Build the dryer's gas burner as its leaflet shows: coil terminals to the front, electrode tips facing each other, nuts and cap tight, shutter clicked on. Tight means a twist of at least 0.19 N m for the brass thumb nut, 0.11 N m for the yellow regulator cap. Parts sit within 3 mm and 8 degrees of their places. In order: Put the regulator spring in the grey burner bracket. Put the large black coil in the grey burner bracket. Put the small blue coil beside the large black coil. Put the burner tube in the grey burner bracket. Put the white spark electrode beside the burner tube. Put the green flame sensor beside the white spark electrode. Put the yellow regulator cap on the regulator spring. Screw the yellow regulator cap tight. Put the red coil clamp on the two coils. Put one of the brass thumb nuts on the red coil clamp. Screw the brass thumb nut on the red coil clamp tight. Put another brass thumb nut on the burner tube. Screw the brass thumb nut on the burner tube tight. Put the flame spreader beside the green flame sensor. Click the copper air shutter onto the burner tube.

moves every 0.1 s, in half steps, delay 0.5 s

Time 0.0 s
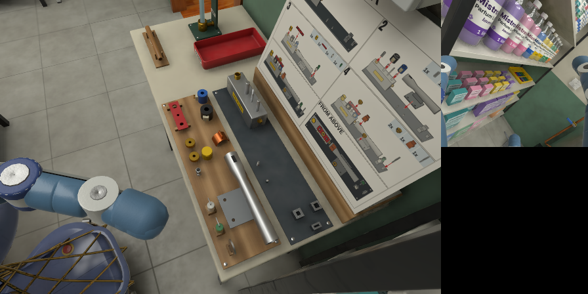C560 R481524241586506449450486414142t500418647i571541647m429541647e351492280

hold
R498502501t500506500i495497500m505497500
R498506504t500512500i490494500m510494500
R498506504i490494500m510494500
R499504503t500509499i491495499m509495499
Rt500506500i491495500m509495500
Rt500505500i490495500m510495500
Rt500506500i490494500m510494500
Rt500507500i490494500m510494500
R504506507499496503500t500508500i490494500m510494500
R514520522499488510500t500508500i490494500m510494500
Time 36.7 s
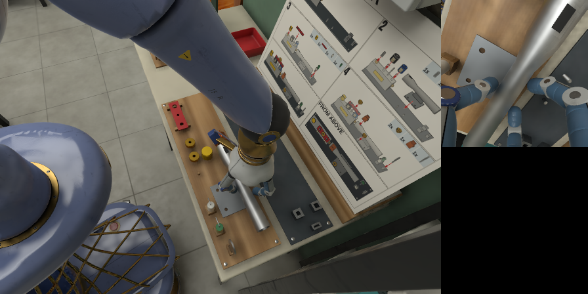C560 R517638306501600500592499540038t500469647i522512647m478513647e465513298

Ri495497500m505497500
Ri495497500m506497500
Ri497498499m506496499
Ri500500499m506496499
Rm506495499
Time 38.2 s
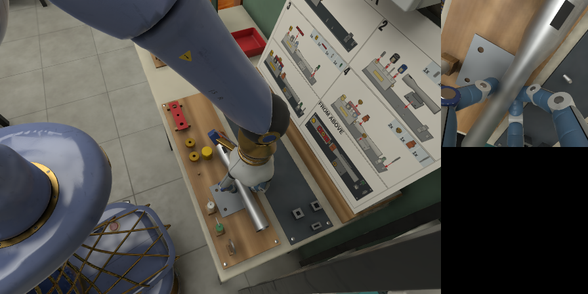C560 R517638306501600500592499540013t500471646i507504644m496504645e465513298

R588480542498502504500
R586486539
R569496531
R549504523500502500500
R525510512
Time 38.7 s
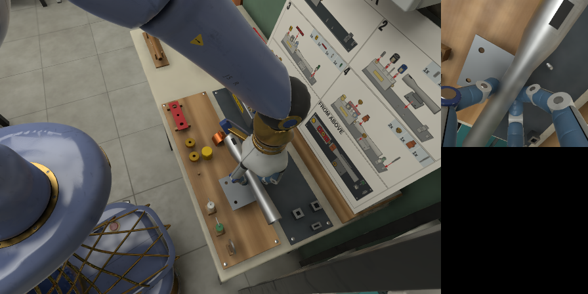C560 R527631311499600500592501539012t500471646i506504644m496504645e467515300

R508512504500500500500
hold
R500500500
hold
hold
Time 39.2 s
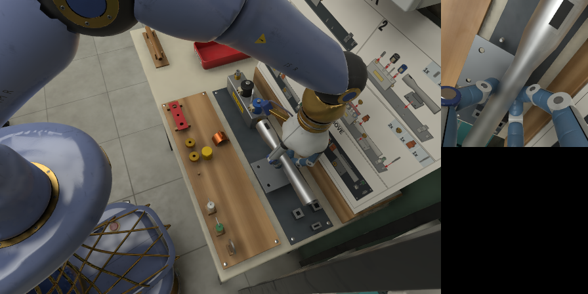C560 R543631318497600499593503538012t500471646i506504644m496504645e476527304

R498498501
R499498506
R499500510
R501500512
R501500512
R499500510499502503500
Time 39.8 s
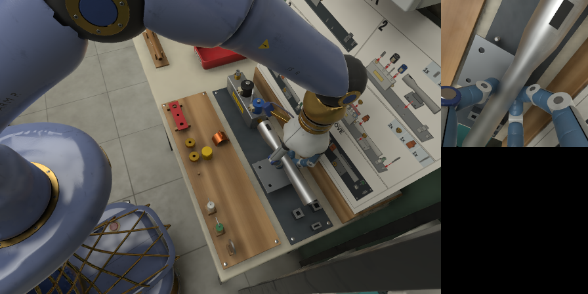C560 R543633319497600499592503538012t500471646i506504644m496504645e476528305

R499500510
R501500509
R499500510
R499500510
R501502509
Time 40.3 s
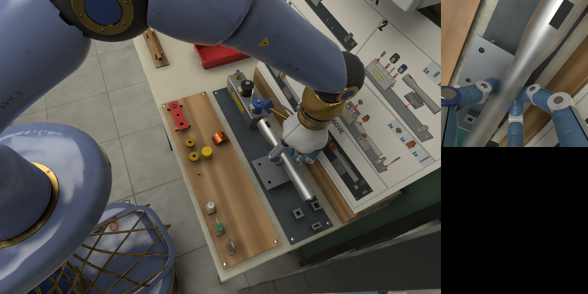C560 R543633321497600499593503538012t500471646i506504644m496504645e477529306

R501504504
R500504500
R500504500
R500504500
R498506501
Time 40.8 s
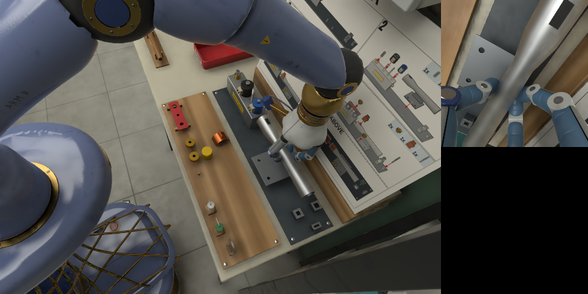C560 R543634324496600499593504537012t500471646i506504644m496504645e477530307

R497508499
R500508500
R500508500
R500508500
R500508500
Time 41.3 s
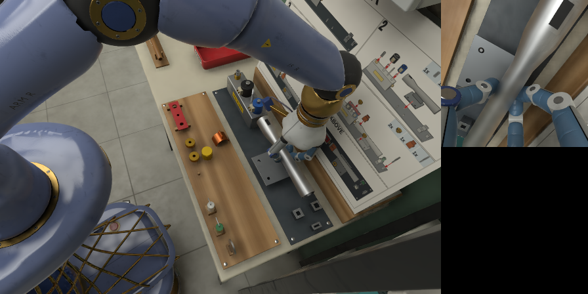C560 R543636324496600499593504537012t500471646i506504644m496504645e478531308

R500508500
R500506500
hold
R500498500
hold
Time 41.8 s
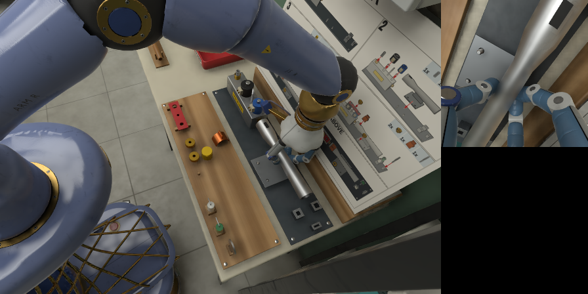C560 R543639324496600499593504537012t500471646i506504644m496504645e478532308

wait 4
R500500500t500521491i480488485m521486482
Rt500509497i491495495m510494494
Rt500499500i500500501m500500501
Rt500499500i501500500m499500500
Rt500499499i501501499m499501499
Rt500499500i501501499m498501499
Rt500496500i504502500m496502500
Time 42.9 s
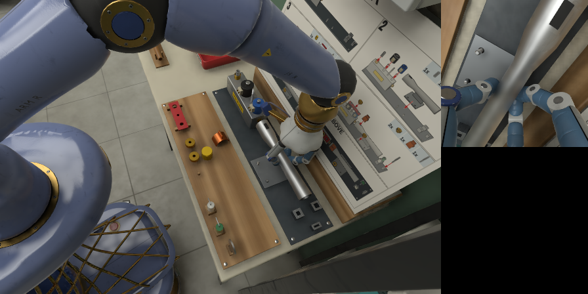C560 R543640324496600499593504537013t500471646i506504644m496504645e479533308

Rt500489500i515508501m485507500
Rt500488500i519510502m478511501
Rt500493500
Rt500500501i510505501
Rt500504500
Rt500505500
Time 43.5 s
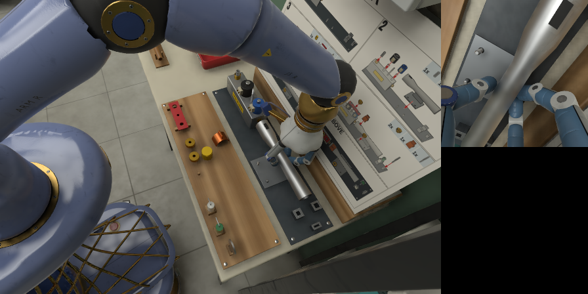C560 R543640324496600499593504537026t500464647i512508645m490508646e479533308

Rt500505500i501501500m499500500
Rt500504500
Rt500504500
R498498501
R498480501
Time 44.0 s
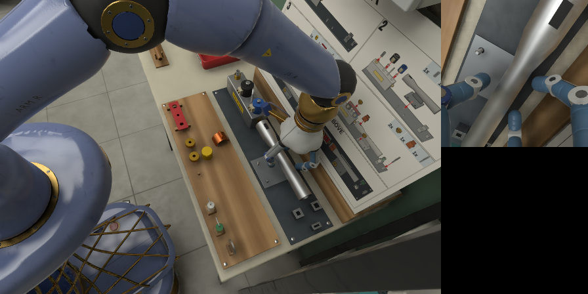C560 R543640324496600499593504537055t500461647i529516647m471517647e479533308

R497458499t500502500i499499500m502499500
R482446488500496500500t500507500i494496500m507496500
R460446472502490499500t500512500i490494500m510494500
R435458457502486499500t500505498i493496498m506496498
R419474446502484499500t500501500i499500500m501499500
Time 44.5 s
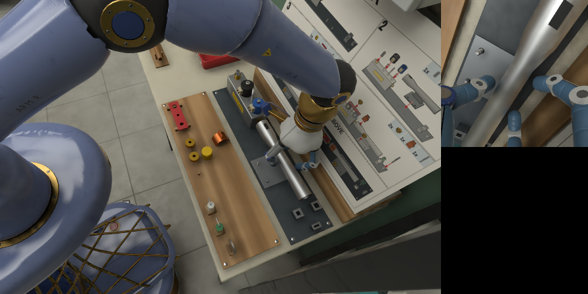C560 R543638324496600499593504537052t500466647i529517647m471517647e478532308

R412488443500484500500t500503500i497498500m503498500
R410496440500484500500t500507498i492495497m508495497
R410500440500486500500t500501500i500500501m501500500
R410500440502486499500t500500501i500500501m501500500
R412502443500484500500t500507498i492495497m508495497
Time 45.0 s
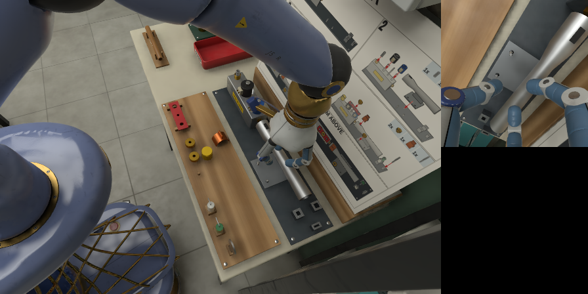C560 R533628318498600500590502544033t500475646i521512646m479512646e471520304

R416506446500484500500t500500501i500500501m499500501
R434514455500488500500t500503499i496498498m502498499
R456518469500490500500t500497502i504503502m495503503
R476516485
Rm498502501
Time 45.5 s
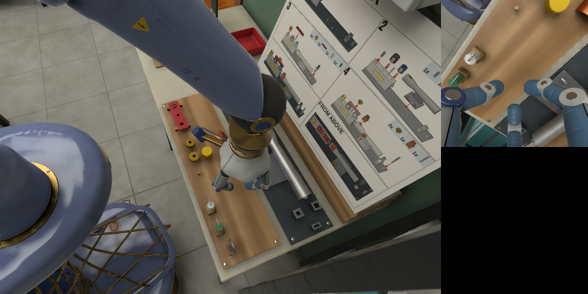C560 R510627302500600501583500556029t500477646i519511647m482511646e457505295

Rm499501500
hold
hold
R502512499
R502528499
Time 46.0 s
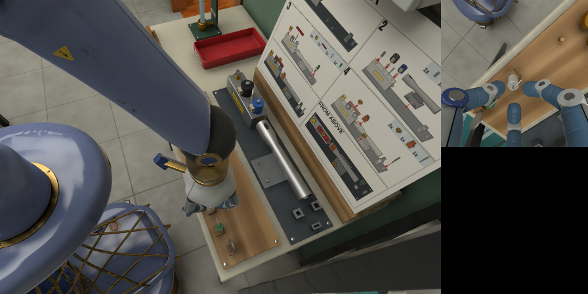C560 R497630294501600501577499563026t500479647i518511646m482510647e450501289

R502538499
R500536500t500503500i499499500m501499500
R500522500t500506500i496497500m504498500
hold
R500500500t500506500i496497500m504498500
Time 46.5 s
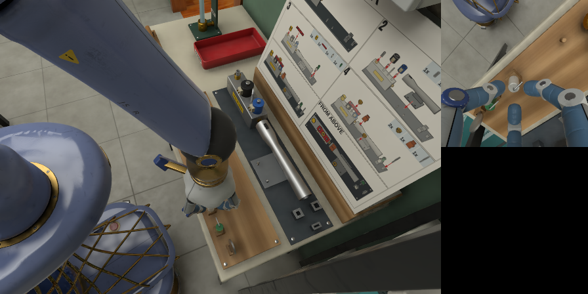C560 R497633294500600500577499563027t500478647i518511647m481511647e453502290

Rt500506500i495498500m504497500
Rt500506500i496498500m504497500
Rt500502500i495498500m504497500
Rt500504498i497498498m503498498
Rt500508496i492495495m508495495
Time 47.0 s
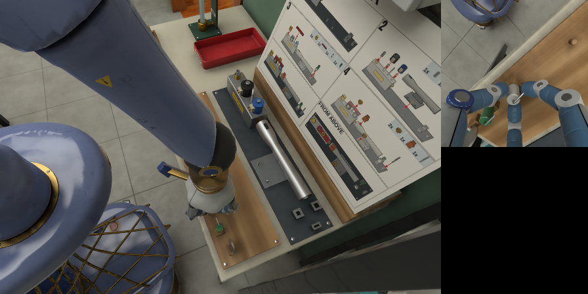C560 R497638294501600500577499563018t500484647i515508647m485509647e456505290

Rt500512494i487493492m513493492
Rt500512494i487492492m514492492
R500482500500502500500
R503462501499508498500t500511494
R525458498499534496500
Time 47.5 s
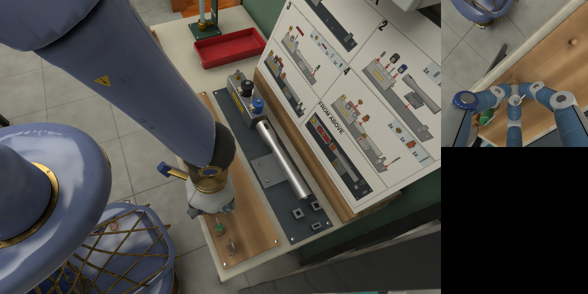C560 R497638294501600500577499563012t500488647i512507647m487508647e456505290

R555466497499566491500
R584478497499588491500
R602490497499596488500
R612498495502598484500
R616502495503598483500
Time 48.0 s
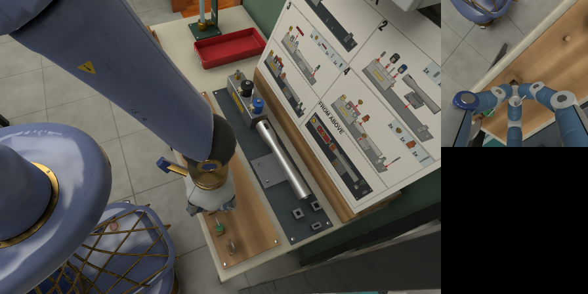C560 R498633294501600500581499559010t500489647i511507646m487508646e454503290

R612504495506594484500
R606506497506590484500
R587510497506576484500
R564512498506558487500
R534514497503534491500
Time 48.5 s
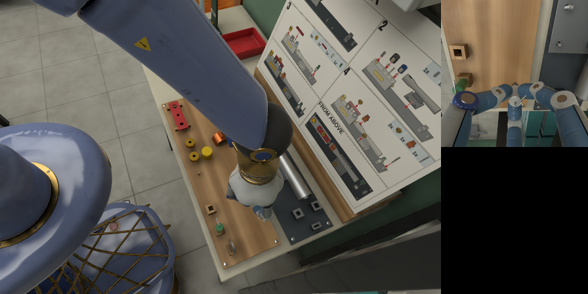C560 R525629292511599496596489474010t500489647i511507646m488508646e461510300

R512514499
R502510499
hold
hold
hold
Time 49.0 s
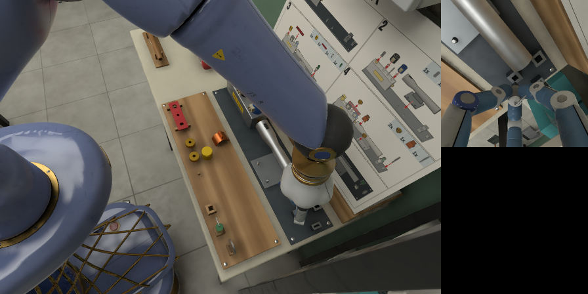C560 R545632292517598493563483424010t500489647i511507646m488508646e471521307

R499502503
R498504504497500499500
R498508504496500501500
R499510503
R500510500
R500506500
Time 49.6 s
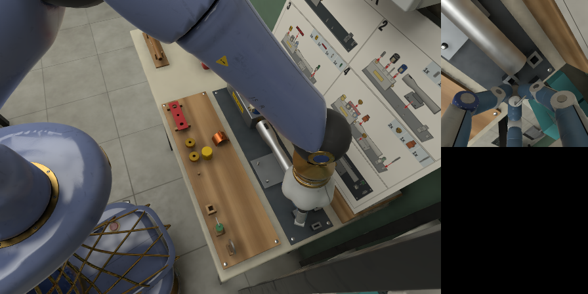C560 R545633292518598493562483423010t500489647i511507646m488508646e471521307

R498504501
R497504502
R496502501
R494502502
R497502502499500503500
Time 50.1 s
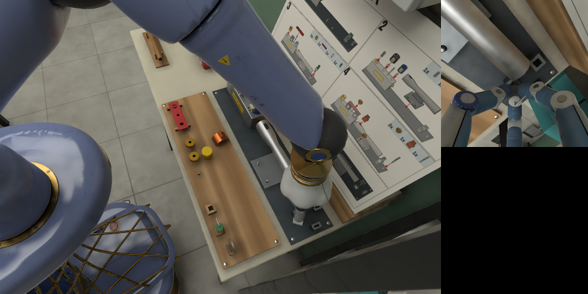C560 R545636292518598491562481424010t500489647i511507646m488508646e472523309

R500502500503500508500
R504502499506500513500
R506502498508500516500
R508504497508500519500m513491492
R511504498508500519500
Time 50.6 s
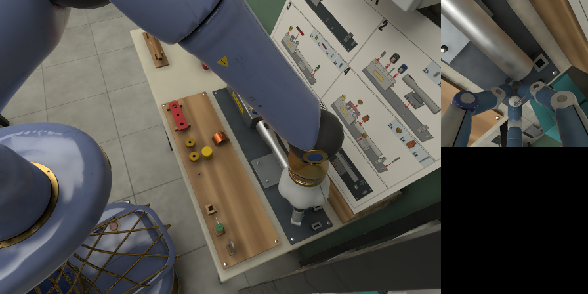C560 R544636293518598491562481424010t500489647i511507646m488508646e472523309

R508506497507500514500
R503508498
R500510500
R501510502
R500508500
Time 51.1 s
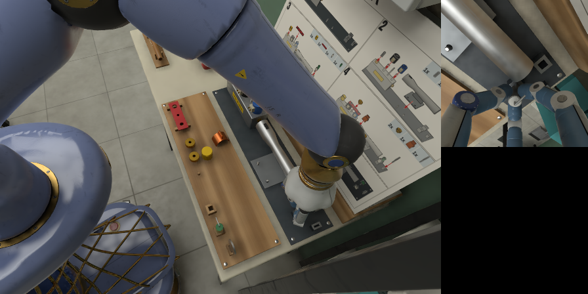C560 R545637292505600495564493423010t500489647i511507646m488508646e477529305

R500504500
hold
hold
Rt500507497i493495496m508495496
Rt500501499i499499499m501499499
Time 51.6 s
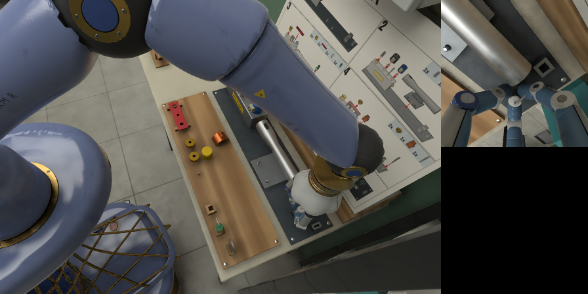C560 R546639292501600498564498423010t500489647i511507646m487507646e479531304

Rt500499500i501500500m499500500
Rt500498500i501501500m499500500
Rt500498500i502501500m499501500
Rt500497500i502501500m498501500
Rt500494500i505502500m495503500
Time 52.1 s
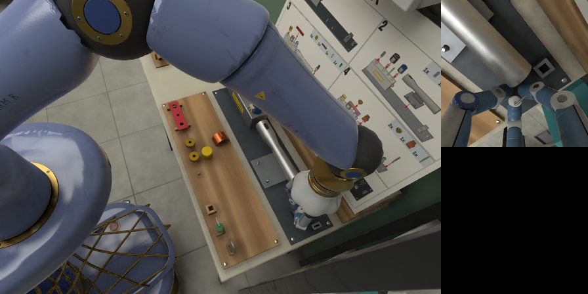C560 R546639292501600498564498423011t500488647i512507646m487508646e479531304

Ri504502500
Ri502501500m497501500
Rm501500500
R500492500
R500470500
